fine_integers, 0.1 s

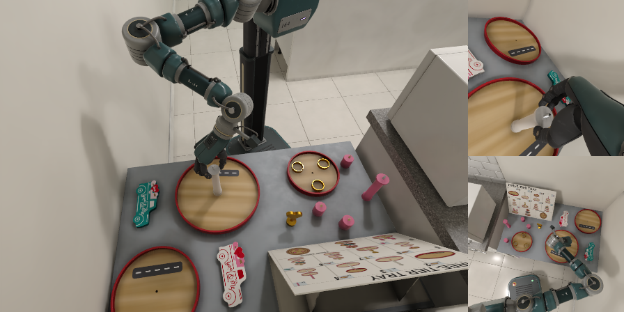R 395 -477 927, 1 1 -100, 4 -100 -1, 32, tips 14 20 124, 24 66 126, 6 67 125, -10 42 57, -22 41 52. Base. Camera 792 -610 1579, -51 27 -81, 50 87 -3
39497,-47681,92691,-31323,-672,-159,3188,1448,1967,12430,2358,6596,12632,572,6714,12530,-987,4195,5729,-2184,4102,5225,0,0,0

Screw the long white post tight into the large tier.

39576,-47489,92693,-31243,3158,11,1736,1693,2760,12329,2286,6072,12501,560,6282,12428,-992,4207,5699,-2155,4105,5228,16,-5,2
